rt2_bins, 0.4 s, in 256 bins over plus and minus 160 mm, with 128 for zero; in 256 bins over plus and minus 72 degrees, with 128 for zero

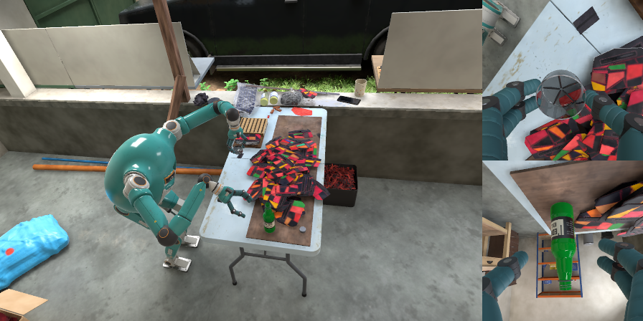R 643 -200 142, 81 -9 -58, 11 99 0, 83, tips 0 -50 146, 12 50 146, -12 50 146. L 504 220 155, 1 0 -100, 77 64 1, 48, tips 0 32 145, 12 -33 146, -12 -34 146. Base. Camera 974 -1140 1312, -24 71 -66, 97 23 -11

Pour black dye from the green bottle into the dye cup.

0 179 121 103 127 113 128 101 128 130 128 128 125 128 128 125 128 128 128 128 128 128 128 187 128 128 128 128 128 128 128 128 128 128 128 128
